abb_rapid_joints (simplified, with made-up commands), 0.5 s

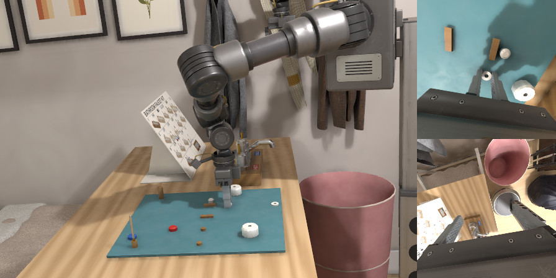R joints 151 57 -131 128 -82 31 -132, 380 -400 410, -1 0 -100, -97 -24 0, 110. L joints 81 38 -123 108 -54 -18 -10, 419 285 20, 0 0 -100, 24 -97 0, 21. Torso joints 924. Base. Camera -57 1492 575, 38 -89 -26, -92 -37 -10
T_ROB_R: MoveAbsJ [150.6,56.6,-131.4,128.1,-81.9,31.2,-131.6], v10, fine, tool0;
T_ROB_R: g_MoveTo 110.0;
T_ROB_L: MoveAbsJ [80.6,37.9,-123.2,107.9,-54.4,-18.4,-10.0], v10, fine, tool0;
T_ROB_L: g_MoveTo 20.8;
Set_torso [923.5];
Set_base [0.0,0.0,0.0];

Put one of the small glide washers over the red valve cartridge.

T_ROB_R: MoveAbsJ [150.7,56.6,-131.6,127.7,-82.1,31.2,-132.2], v10, fine, tool0;
T_ROB_L: MoveAbsJ [89.9,30.5,-119.3,115.9,-63.4,-12.4,6.1], v200, fine, tool0;
T_ROB_L: g_MoveTo 13.1;
Set_torso [922.4];
Set_base [0.2,0.0,0.0];
